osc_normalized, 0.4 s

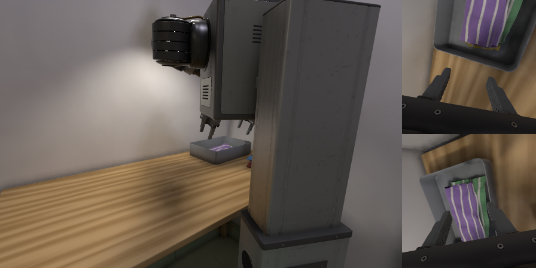R 641 -202 172, 41 14 -90, -78 -45 -43, 63. L 561 54 169, 39 14 -91, -79 -46 -41, 64. Base. Camera -475 297 391, 96 -20 -21, -20 -98 2

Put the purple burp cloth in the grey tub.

[-0.187, 0.001, 0.113, -0.035, -0.099, -0.050, -0.41, -0.052, 0.317, 0.110, -0.049, -0.066, -0.052, -0.41, 0.000, 0.000, 0.000]
